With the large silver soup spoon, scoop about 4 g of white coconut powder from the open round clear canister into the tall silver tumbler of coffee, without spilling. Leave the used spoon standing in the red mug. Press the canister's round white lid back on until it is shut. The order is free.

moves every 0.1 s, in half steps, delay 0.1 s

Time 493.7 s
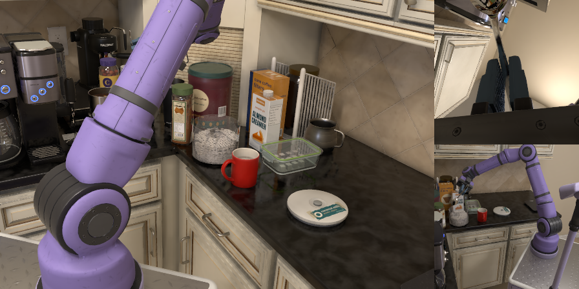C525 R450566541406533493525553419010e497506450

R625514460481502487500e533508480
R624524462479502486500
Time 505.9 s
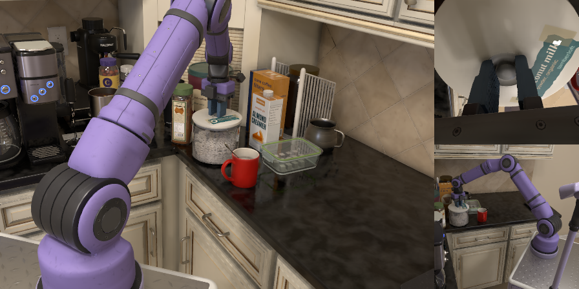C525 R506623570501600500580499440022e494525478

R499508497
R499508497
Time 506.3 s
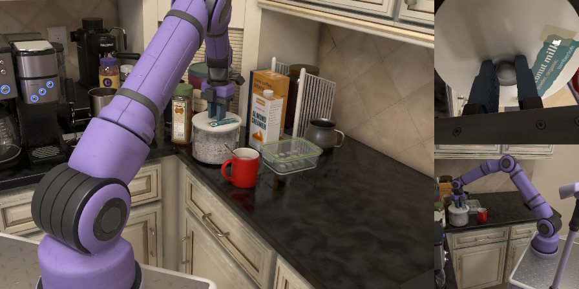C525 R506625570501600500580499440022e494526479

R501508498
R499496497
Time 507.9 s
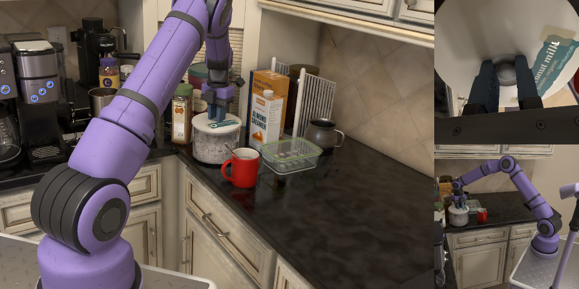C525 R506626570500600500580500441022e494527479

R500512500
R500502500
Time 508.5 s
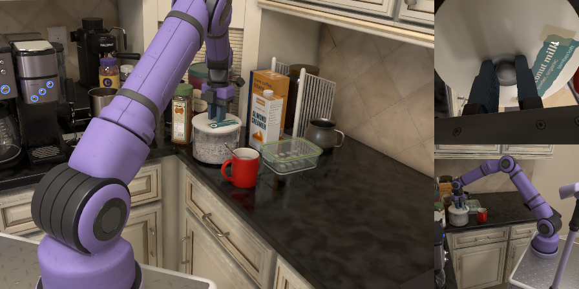C525 R506626570500600500580500441029e494526479

hold
hold
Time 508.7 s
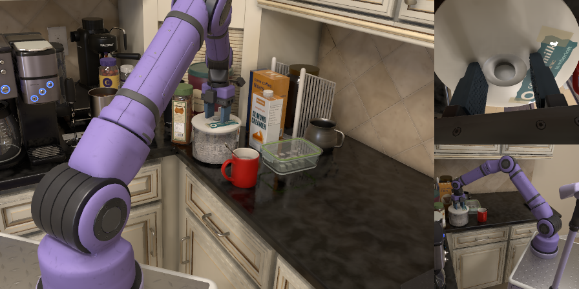C525 R506626570500600499580499441049e494526479

hold
R497496497500500500540
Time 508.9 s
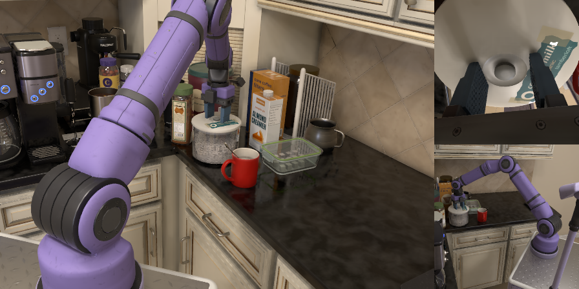C525 R506626570501600499580499441049e494526479

R497478497500500500540
R496456492500500500532
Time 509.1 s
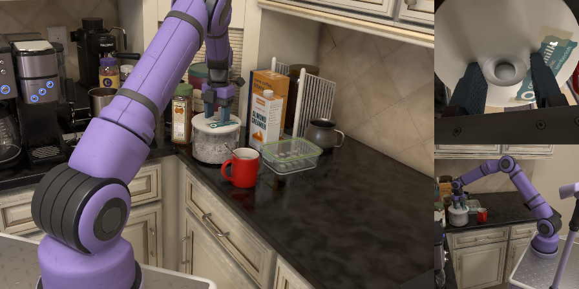C525 R506626570500600499580499441062e494526479

R492432480
R487420466
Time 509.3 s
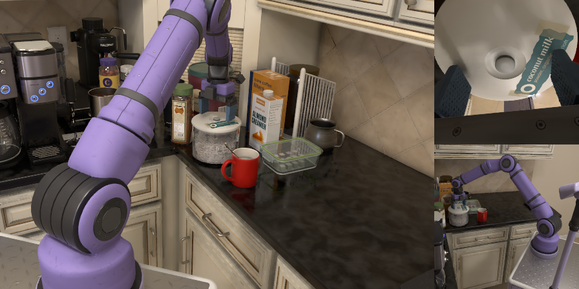C525 R506622570500600499581499441094e493524478

R482426449
R478438432
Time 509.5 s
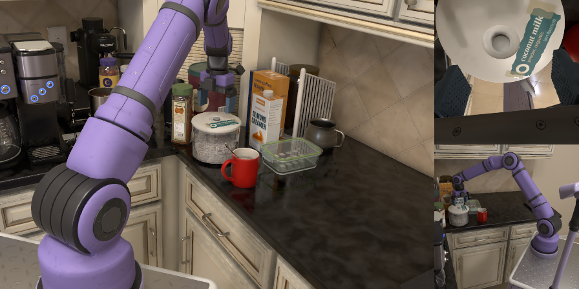C525 R505614566500600500581499441094e491519473

R473454422
R472468420e481448434
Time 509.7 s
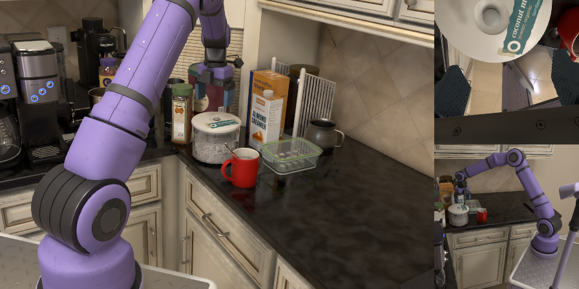C525 R502607559500600500581499441094e489512466

R476482432
R484490450
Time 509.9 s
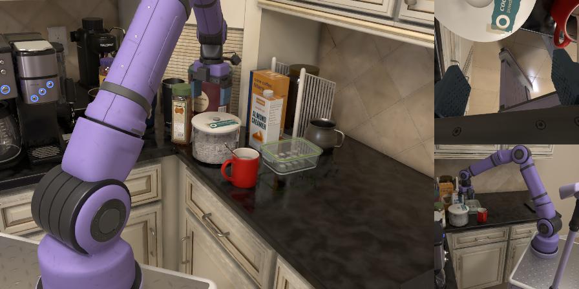C525 R499604551501600500581499441094e486506459

R489496473
hold
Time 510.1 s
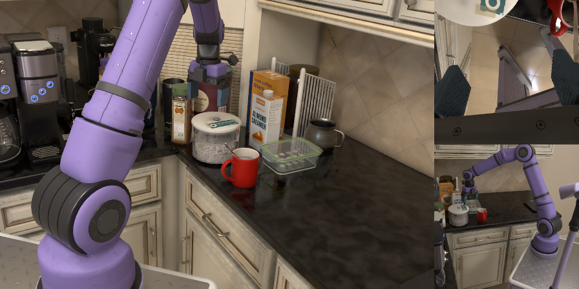C525 R497603545501600500581499441094e485503455

hold
hold
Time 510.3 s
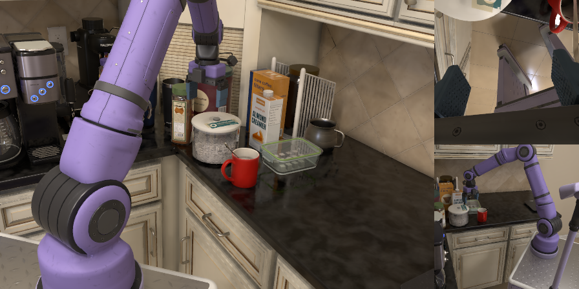C525 R497603544501600499581499441094e484502454

hold
hold
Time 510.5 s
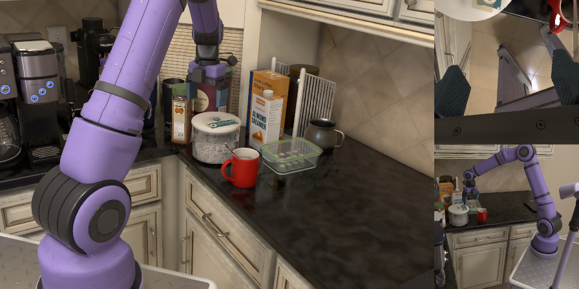C525 R497603544500600499581499441094e484502454

R498498499
hold
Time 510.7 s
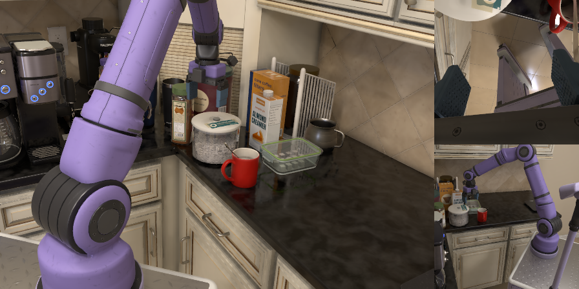C525 R497603544500600499581499441094e484502454

hold
hold
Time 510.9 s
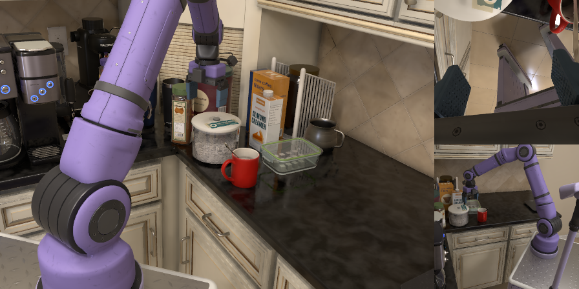C525 R497603544500600499581499441094e484502454

hold
hold
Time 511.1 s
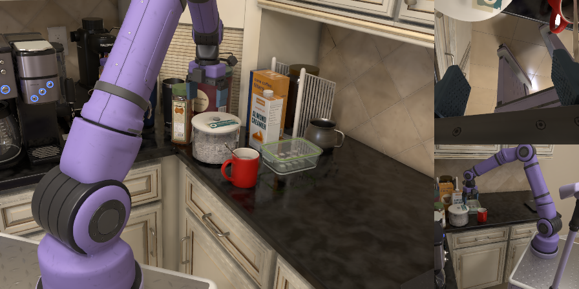C525 R497603544500600499581499441094e484502454

hold
hold
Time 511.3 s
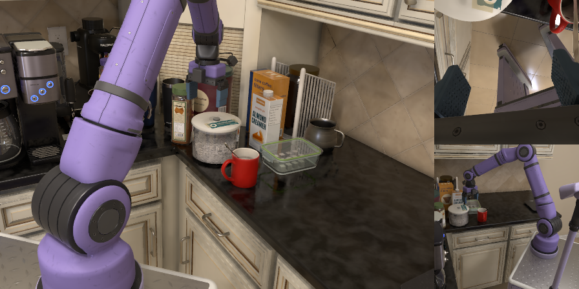C525 R497603544500600499581499441094e484502454

hold
hold
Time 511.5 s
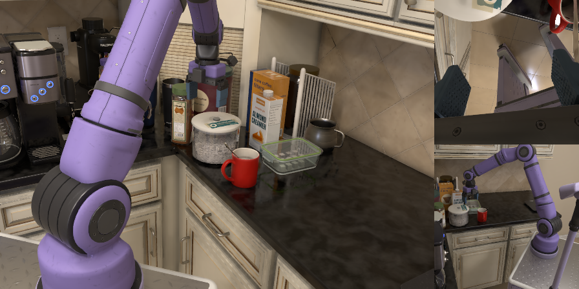C525 R497603544500600499581499441094e484502454

hold
hold
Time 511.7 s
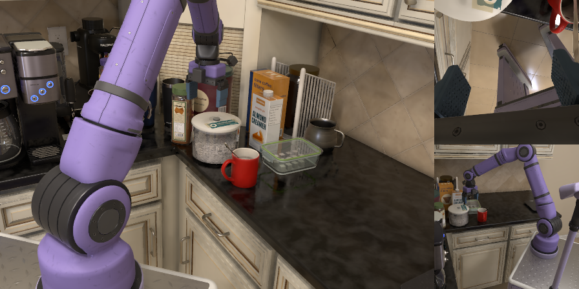C525 R497603544500600499581499441094e484502454

hold
hold
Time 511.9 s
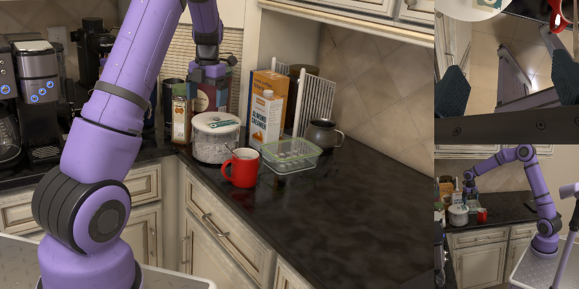C525 R497603544500600499581499441094e484502454

hold
hold
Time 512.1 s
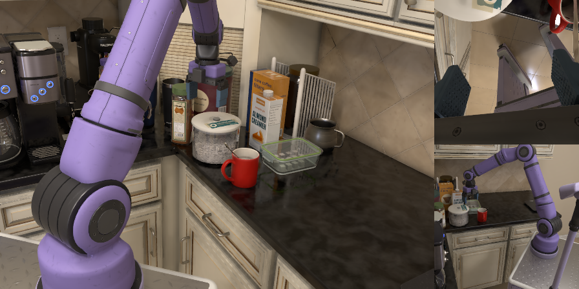C525 R497603544500600499581499441094e484502454

done
